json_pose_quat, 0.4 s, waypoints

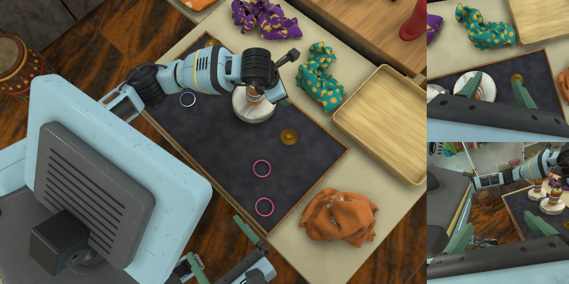R 304 -128 356, -3 92 -40, 100 2 -4, 110. L 698 99 172, 40 -15 -90, -34 -94 0, 66. Base. Camera 353 -151 1004, 11 29 -95, 80 -59 -9
{"right": {"position": [0.304, -0.128, 0.356], "rotation": [0.402, -0.592, -0.590, -0.373], "gripper": 0.110}, "left": {"position": [0.698, 0.099, 0.172], "rotation": [0.038, 0.961, -0.169, 0.217], "gripper": 0.066}, "base": [0.000, 0.000, 0.000]}

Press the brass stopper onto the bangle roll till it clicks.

{"left": {"position": [0.675, 0.003, 0.071], "rotation": [0.062, 0.935, -0.252, 0.242]}}
